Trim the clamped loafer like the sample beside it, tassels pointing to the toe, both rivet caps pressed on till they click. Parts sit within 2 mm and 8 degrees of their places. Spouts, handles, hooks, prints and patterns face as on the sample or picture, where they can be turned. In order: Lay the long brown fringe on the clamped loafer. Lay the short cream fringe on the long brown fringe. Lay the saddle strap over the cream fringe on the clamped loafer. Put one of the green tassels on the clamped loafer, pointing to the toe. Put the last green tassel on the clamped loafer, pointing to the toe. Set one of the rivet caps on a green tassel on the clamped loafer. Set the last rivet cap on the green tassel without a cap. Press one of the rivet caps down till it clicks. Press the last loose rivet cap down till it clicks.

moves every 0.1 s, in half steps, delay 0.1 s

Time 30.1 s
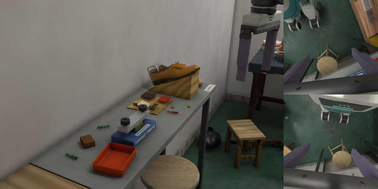C523 R649556510500600500425500434128e718515521 L582573456500600500425500434128e599529386

hold
B505500500
B516500500
B531500500
B544500500
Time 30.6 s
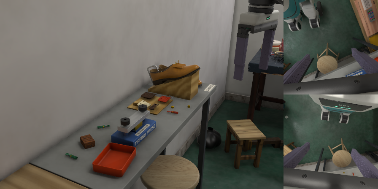C523 R645555514500600500425500434128e714515526 L578573460500600500425500434128e595529391

B553500500
B556500500
B554500500
B546500500
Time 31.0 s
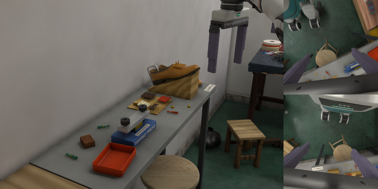C523 R629556533500600500425500434128e698515544 L562574479500600500425500434128e579529409

B534500500
B519500500
B506500497
B500500488
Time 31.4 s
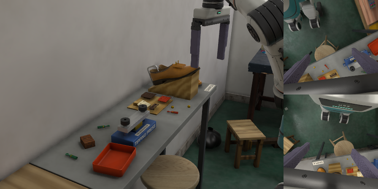C523 R622556541501600500425500434128e691515551 L556574487500600500425500434128e572529417

B502500476
L500500503 B506500462
B509500450
R501500501 L500500503 B511499441
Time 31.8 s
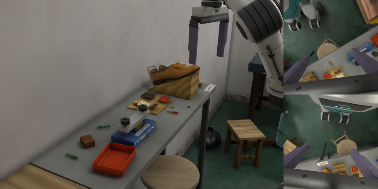C523 R628556546500600500418500443128e698515550 L556573500500600500418500443128e565529429

B512499434
R501500501 B513499428
B513499425
B513499426
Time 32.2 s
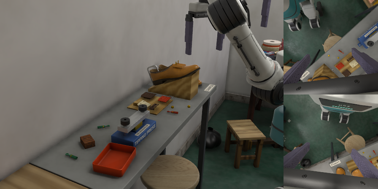C523 R641556557500600500408500462128e710515546 L561573527500600500408500461128e554529456

B513500429
L500500500 B512500435
B510499442
B508499452
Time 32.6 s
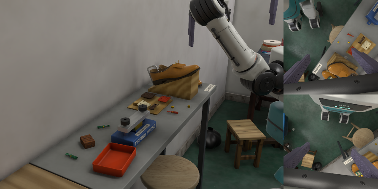C523 R654556565500600500402500481128e720515540 L570573552500600500402500481128e549529483

B506500464
B504500477
L497500497 B501500490
R499500499
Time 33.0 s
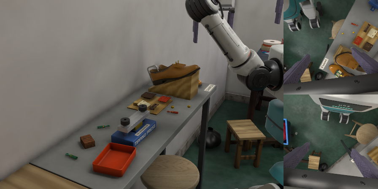C523 R660556567500600500401500489128e723515537 L575573561500600500401500488128e549529494

R499500499
hold
hold
hold
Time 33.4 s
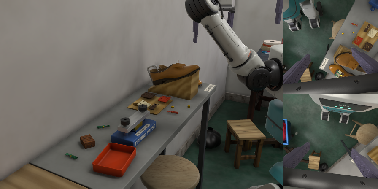C523 R660556567500600500401500489128e723515537 L574573560500600500401500488128e548529493

hold
L483498503500496500460
L465500508500490500460
L442520512500482500460
L426544515500474500500
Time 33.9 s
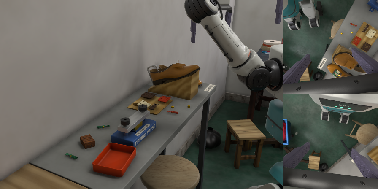C523 R660556567500600500401500489128e723515537 L569574561500600500401500483128e546531493

L417556518500470500500
L414560518501468501460
L416560517501468501478
L416560517499468501500
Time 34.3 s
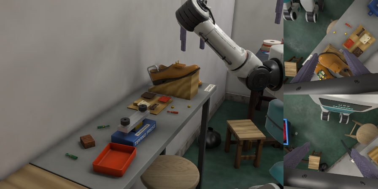C523 R660556567500600500401500489128e723515537 L551586565501600500408501461067e539539493

L416560517499468501500e482522505
L416560517500468503500
L417558518501468501500
L417562518501468501500
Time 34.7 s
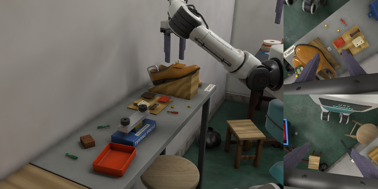C523 R660556567500600500401500489128e723515537 L533599569500600500420500440067e534544495

L421568517501468501500
L428574515501468501500
L438580513500468503500
L445582512499470501500
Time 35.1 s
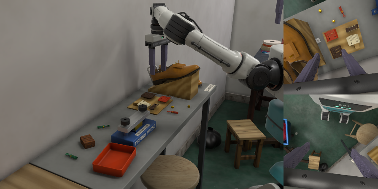C523 R660556567500600500401500489128e723515537 L516615572501600500437500422067e531551499

L455574510501476501500
L468560508501482501500
L483534503
L496510502501498501500
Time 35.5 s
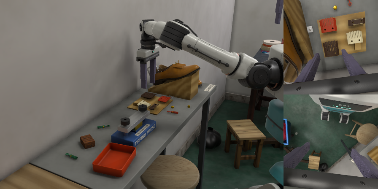C523 R660556567500600500401500489128e723515537 L508630574500600499451500413067e529555503

L500500500
L500498500
L500504500
L500526500
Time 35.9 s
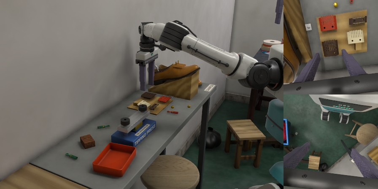C523 R660556567500600500401500489128e723515537 L507630574500600500451500413067e528555502

L500548500
L500548500
L500532500
L500516500
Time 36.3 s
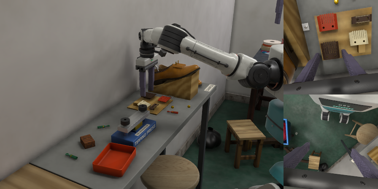C523 R660556567500600500401500489128e723515537 L507639574500600500451500413067e527558503

L500504500
hold
hold
L500500500500502500484
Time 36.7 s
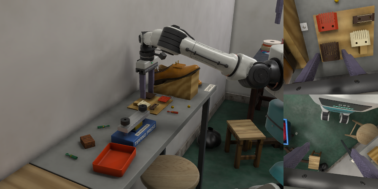C523 R660556567500600500401500489128e723515537 L507640574500600500451500413067e527559503

hold
hold
hold
hold
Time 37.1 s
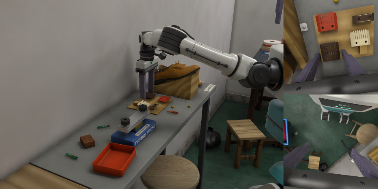C523 R660556567500600500401500489128e723515537 L507640574500600500450500413051e527559503

hold
hold
hold
hold
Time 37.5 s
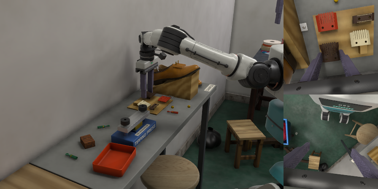C523 R660556567500600500401500489128e723515537 L507640574500600500450500413051e527559503

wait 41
L500498500
L500484500
L500464500
L501440501
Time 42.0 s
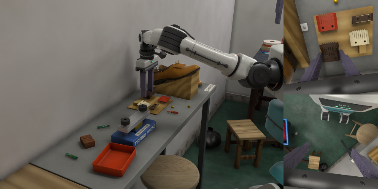C523 R660556567500600500401500489128e723515537 L507636574500600500450500413051e528557502

L506424503
L519414506
L530414509
L546418513499498499500
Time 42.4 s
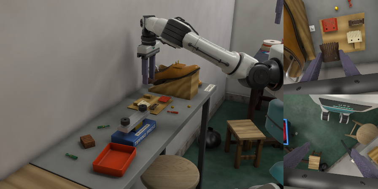C523 R660556567500600500401500489128e723515537 L511618575500600500450500413051e531550503

L557426518
L566434523500500500500
L569444523
L560460518
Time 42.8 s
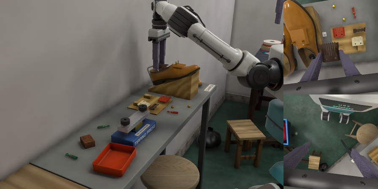C523 R660556567500600500401500489128e723515537 L525603580500600500451500413051e537542506

L546476513
L526488508
hold
hold
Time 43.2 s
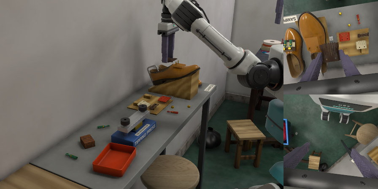C523 R660556567500600500401500489128e723515537 L531600581500600500451500413051e539539507

hold
hold
L519502512
L539504523
L548506528
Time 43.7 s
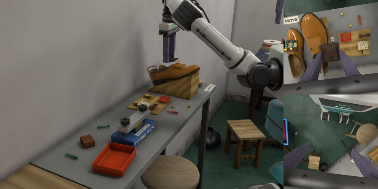C523 R660556567500600500401500489128e723515537 L535600584500600500451500413051e541538509

L548508528500502500500
L542512526
L535516522e501508520
L520520511e492514512
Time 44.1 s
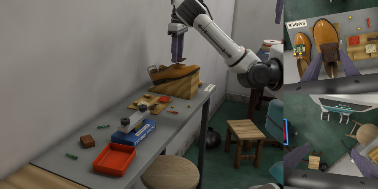C523 R660556567500600500401500489128e723515537 L544603589500600500450500413051e543537514

L506520503
L500516500
L500514500
L500512500
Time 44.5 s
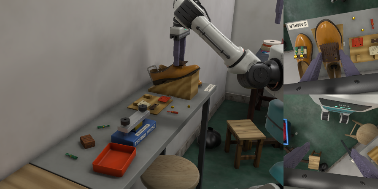C523 R660556567500600500401500489128e723515537 L545607590500600500450500413051e542538515

L500512500
L500508500
hold
hold
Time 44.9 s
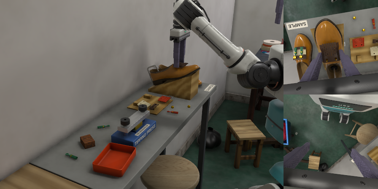C523 R660556567500600500401500489128e723515537 L545608590500600500450500413051e542539515

L500502500500500500516
hold
hold
hold
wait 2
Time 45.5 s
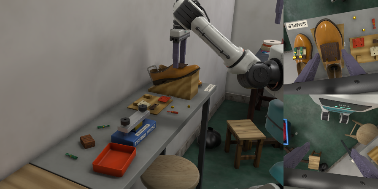C523 R660556567500600500401500489128e723515537 L545609590500600500450500413067e542539515

L500492500
L499480501
L493466493
L484458482501500501500
L466464463503500506500
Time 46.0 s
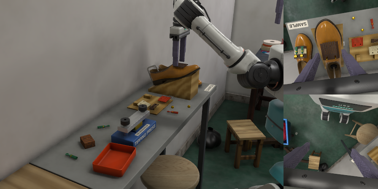C523 R660556567500600500401500489128e723515537 L544603589500600500450500413067e542538512

L444482442503500508500
L431506430503500508500
L430528429505500510500
L435544431505500510500
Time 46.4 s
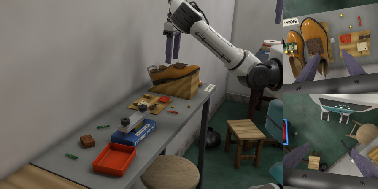C523 R660556567500600500401500489128e723515537 L532601576494600504450500413067e535544497

L438552434505500510500
L440556435503500508500
L443554438502500510500e485558431
L446554441502500510500e505526431
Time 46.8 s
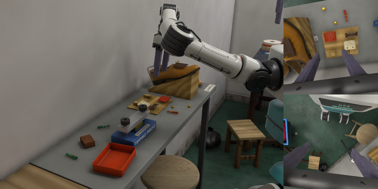C523 R660556567500600500401500489128e723515537 L519613562488599508450501413067e528560481

L444558440503500511500e519502430
L449562446503500508500
L461562463502500507500
L477552481
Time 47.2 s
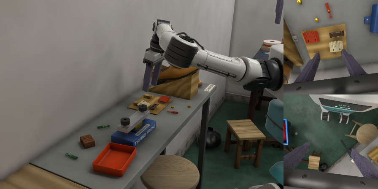C523 R660556567500600500401500489128e723515537 L507625551482598511450501414067e532560468

L491526492500500503500
L497506497
hold
L500500500
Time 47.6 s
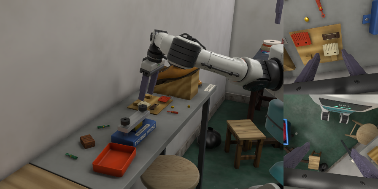C523 R660556567500600500401500489128e723515537 L505630549480597512449500414067e532560467

L499508501
L494526503501500501500
L490540505502500504500
L490540505502500504500
